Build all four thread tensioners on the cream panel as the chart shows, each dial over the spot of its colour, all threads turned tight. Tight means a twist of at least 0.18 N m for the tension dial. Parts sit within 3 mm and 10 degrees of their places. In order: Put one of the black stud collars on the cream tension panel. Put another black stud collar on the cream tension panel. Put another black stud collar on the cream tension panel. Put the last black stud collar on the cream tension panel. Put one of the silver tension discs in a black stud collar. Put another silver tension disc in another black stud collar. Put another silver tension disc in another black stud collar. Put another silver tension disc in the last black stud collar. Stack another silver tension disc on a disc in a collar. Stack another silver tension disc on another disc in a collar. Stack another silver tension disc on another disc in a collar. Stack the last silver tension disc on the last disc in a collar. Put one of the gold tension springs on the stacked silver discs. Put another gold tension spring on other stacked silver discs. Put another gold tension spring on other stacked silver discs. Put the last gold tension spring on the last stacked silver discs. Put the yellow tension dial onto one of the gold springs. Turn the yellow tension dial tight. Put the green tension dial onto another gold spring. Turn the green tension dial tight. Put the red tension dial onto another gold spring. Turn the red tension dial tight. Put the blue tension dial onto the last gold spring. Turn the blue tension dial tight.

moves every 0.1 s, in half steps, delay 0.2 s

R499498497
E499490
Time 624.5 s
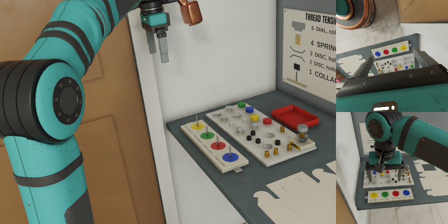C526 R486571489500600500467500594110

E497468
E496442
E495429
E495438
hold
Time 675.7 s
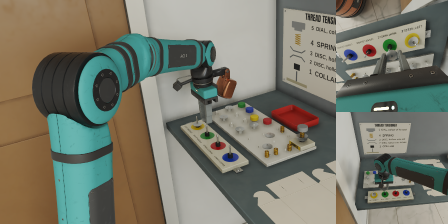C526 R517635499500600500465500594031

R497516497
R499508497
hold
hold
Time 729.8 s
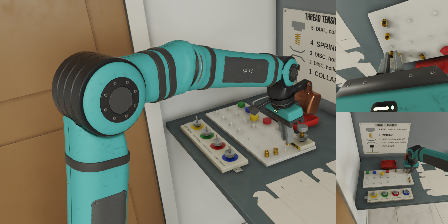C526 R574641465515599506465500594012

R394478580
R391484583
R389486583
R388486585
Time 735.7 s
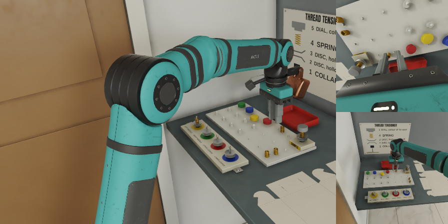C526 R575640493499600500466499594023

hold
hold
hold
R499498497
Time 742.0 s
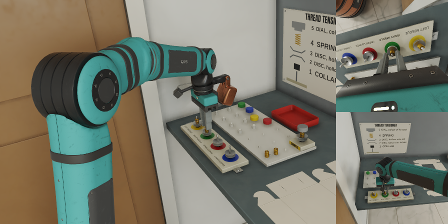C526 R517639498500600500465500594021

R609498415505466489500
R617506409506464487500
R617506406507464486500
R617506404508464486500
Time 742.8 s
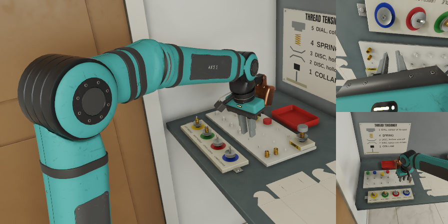C526 R550638473509599509435499576021

R561518448500480497500
R532520470
R515516484
hold
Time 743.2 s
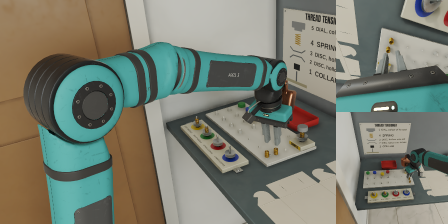C526 R563641462510599512424500565021

hold
hold
R499498498
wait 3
R499512498
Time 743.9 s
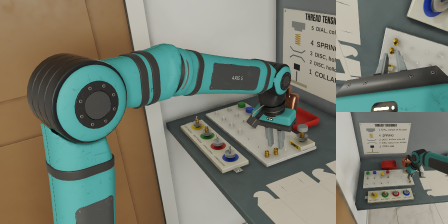C526 R565643461510599512423500564021

R499524498
R499530498
R499524498
hold
hold
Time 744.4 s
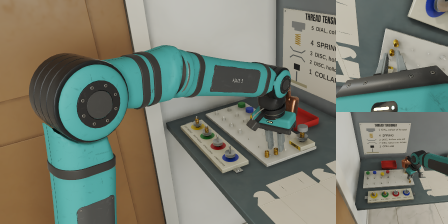C526 R565646461510599512423500564021

hold
R497498497502498499488
hold
hold
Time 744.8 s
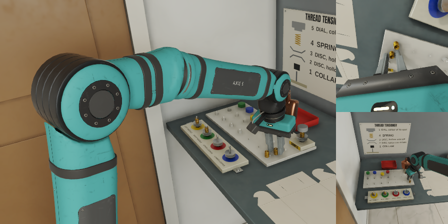C526 R565648461510599512423500564021

R499498498500500500500
hold
hold
R499474498
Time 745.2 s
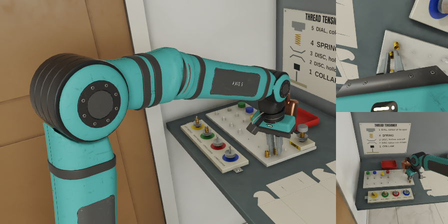C526 R564648461511599512423500564012

R493452501
R469432513
R438430525
R407442541
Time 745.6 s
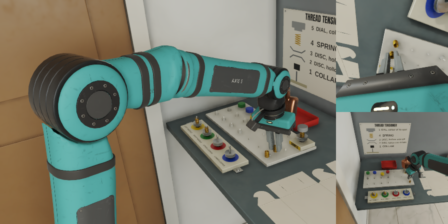C526 R563643461510599512423500564012

R388456549
R377470555
R373474556
R373476556
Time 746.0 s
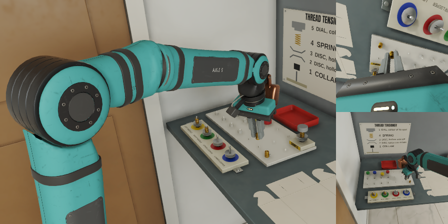C526 R548635469511599512423501564012

R379478554
R401490543
R427506532
R457522517
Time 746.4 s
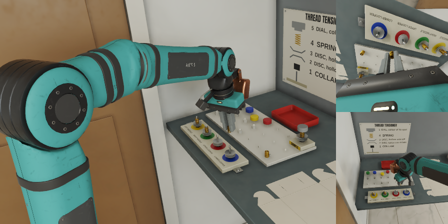C526 R531632477511599512423501564012

R479526507
R491524502
R497516500
R499510498
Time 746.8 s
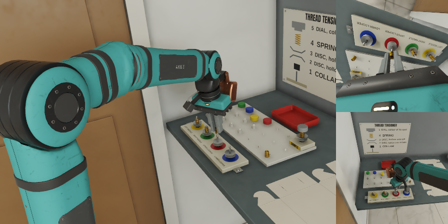C526 R523635480511599512423500564012

hold
hold
hold
hold
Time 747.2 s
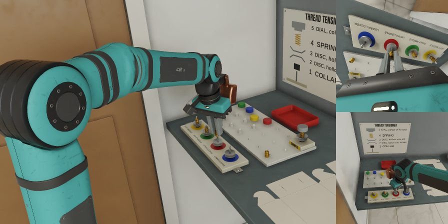C526 R523637480511599512423500564012

R499512498
R499524498
R499532498
R500528497
R500516497
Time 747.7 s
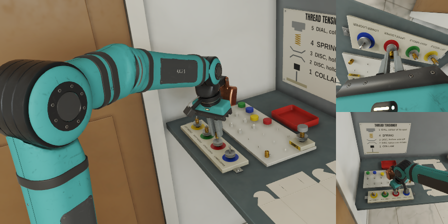C526 R523640480510599512423500564012

hold
hold
hold
R497498497500500500510
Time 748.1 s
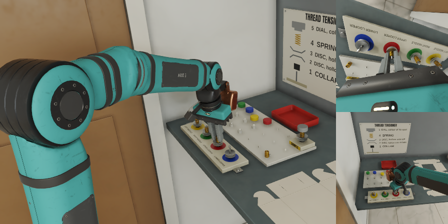C526 R523643480511599512423500564012

R499498498500500500508
hold
R499496498
R499492498
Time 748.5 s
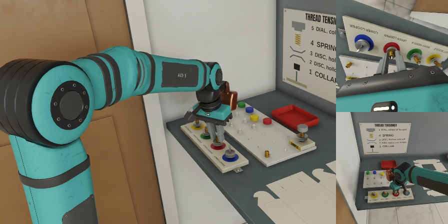C526 R523643480510599512423500564020

R499476496
R505458493
R525454480497500503500
R550462466494500505503
R579482448489500509500
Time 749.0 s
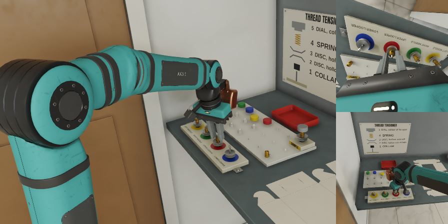C526 R524641480510599512423500564020

R597498435488500510500
R606506428486500511500
R609510425486500511500
R606512428488500510500
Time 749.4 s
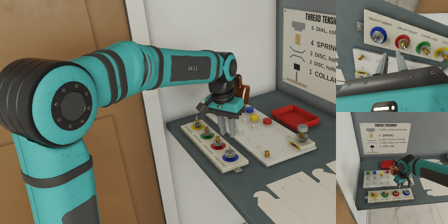C526 R536637472506600507423500564023

R597514435
R573518450495500504500
R548520468
R524518482
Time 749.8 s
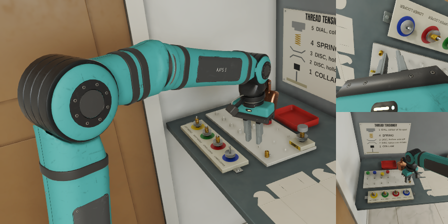C526 R552639461500600501423499564023

R511514491499500498500
hold
R500502497
R499500498
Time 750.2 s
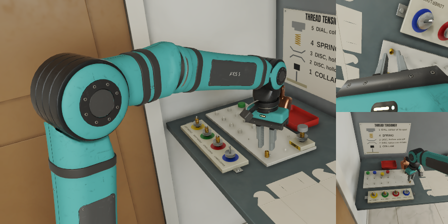C526 R557642458500600500423499564023

hold
hold
hold
hold
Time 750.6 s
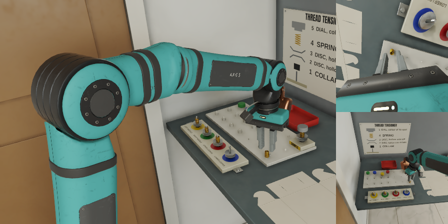C526 R557643458500600500423500564023

R499512498
R499524498
R499530498
R500524497
hold
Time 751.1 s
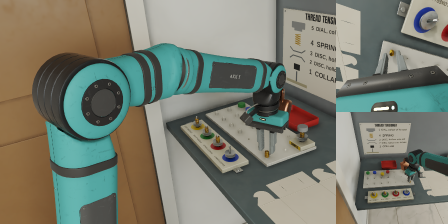C526 R557645459500600500423500564023

hold
R499498498
R499498498500500500486
hold
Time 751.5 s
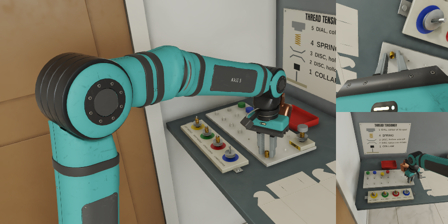C526 R557648458500600500423500564023

hold
hold
R499498498500500500497
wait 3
R496472498
R489446499
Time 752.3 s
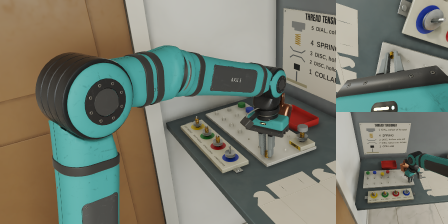C526 R557648458500600500423500564012

R460426502
R424422506
R390434511
R372446512
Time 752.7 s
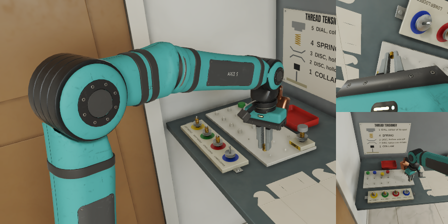C526 R552639459500600500423500564012

R381470510
R404490509
R440510506
R468522503
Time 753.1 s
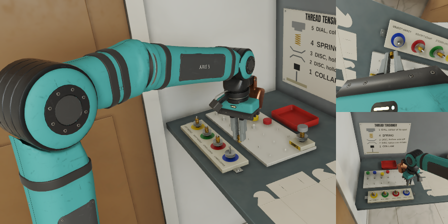C526 R534633461500600500423501564012

R489524499
R497518497
R497510497
hold
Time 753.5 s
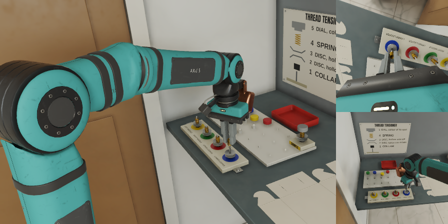C526 R530636462500600500423500564012

hold
hold
R500512497
R500526497
R500534497
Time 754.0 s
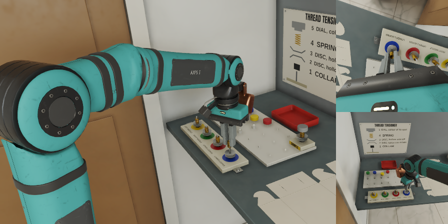C526 R530637462500600500423500564012

R499528498
R499518498
hold
hold
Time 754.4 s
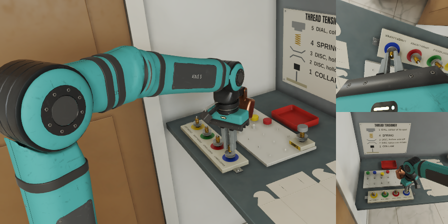C526 R530642462500600500423500564012

hold
hold
R499496498502500499509
hold
hold
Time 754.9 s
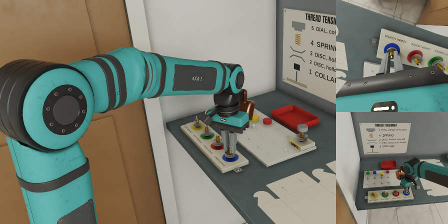C526 R530643462500600500423500564012

hold
R500486497
R500466500
R509454514
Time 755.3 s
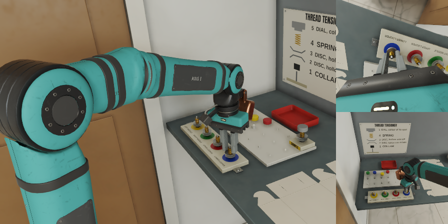C526 R530643462500600500423500564021

R523456541500496500500
R540472571500494500518
R553490596500490500500
R561500610500490500500
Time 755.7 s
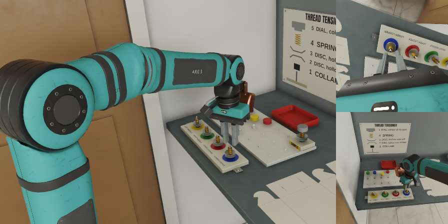C526 R532637465500600500423500563024

R563506616500490500500
R565508619500490500500
R566508620500490500500
R566508620502488499500
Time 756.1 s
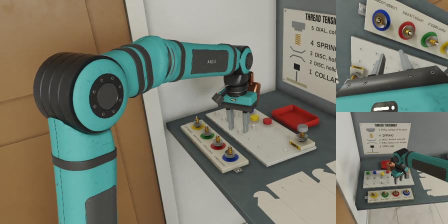C526 R542637482500600500419500559039

R566508620502488499500
R564508616502490499500
R563508612500490500500
R551512593500492500500
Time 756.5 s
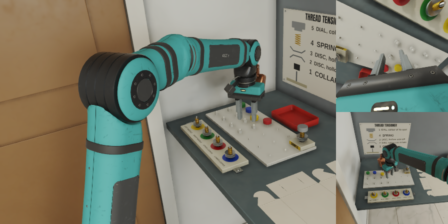C526 R553639502500600500416500554039

R536518567
R521518539502496499500
R510516517
R503510505
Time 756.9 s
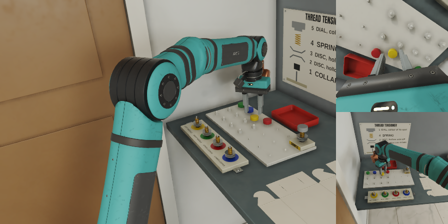C526 R561641516500600499414500550039

hold
R499500498
hold
hold
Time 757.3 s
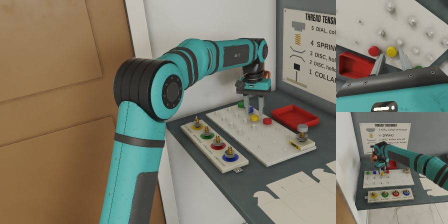C526 R562643518500600500413500549039

R498512497
R500524496
R500528496
R500522496
R498510497
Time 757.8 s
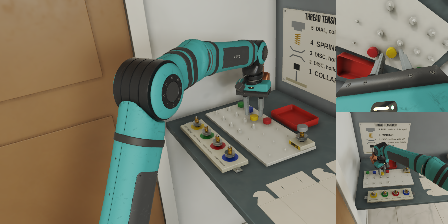C526 R562647518500600500413500549039

hold
hold
R499498498500500500483
hold
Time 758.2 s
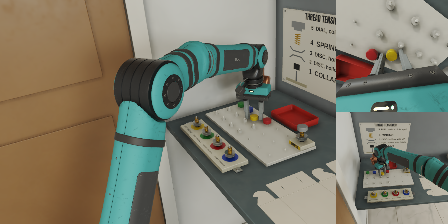C526 R562648518500600500413500549039

hold
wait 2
R499496498501500502491
hold
hold
